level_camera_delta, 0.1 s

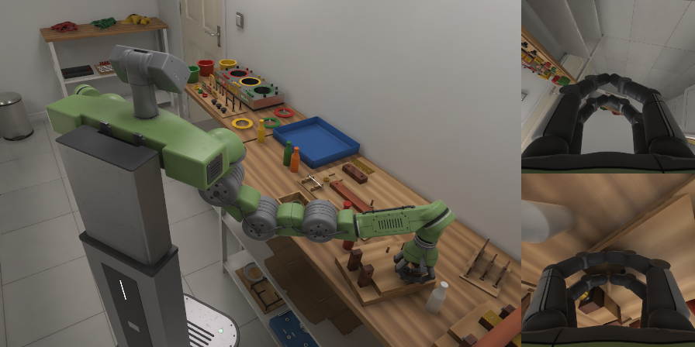R 496 911 725, 1 100 0, -96 1 27, 0, tips 18 -8 130, 18 4 130, -18 9 131, -18 -9 131. L -612 774 1422, -2 71 71, -86 35 -38, 0, tips 18 8 146, 18 -5 146, -18 -6 146, -18 6 146. Base. Camera 961, 2 59 80, 100 -4 0

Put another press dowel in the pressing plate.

R500492500t500501500i500498499m500496498r500504498 L500500500t500498498i500503498m500503498r500497498 B500500500
